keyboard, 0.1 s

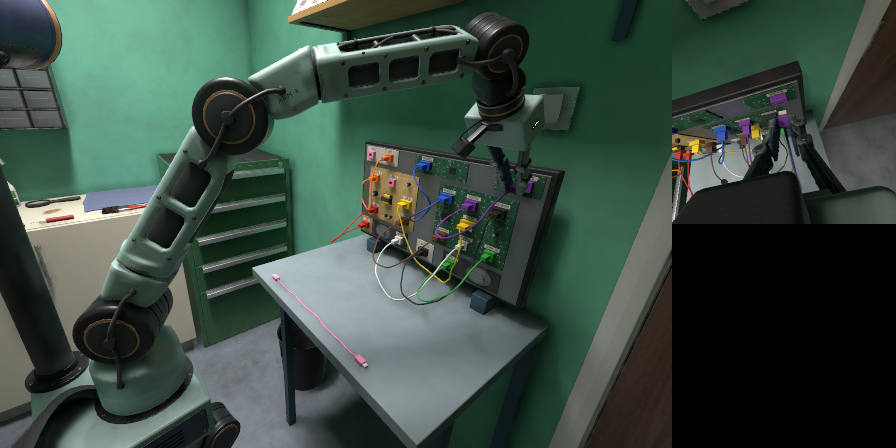R 348 138 585, 51 75 42, 60 4 -80, 17. Base. Camera 488, 1 37 93, 100 -2 0

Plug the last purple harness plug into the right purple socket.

> d1 w1 x17
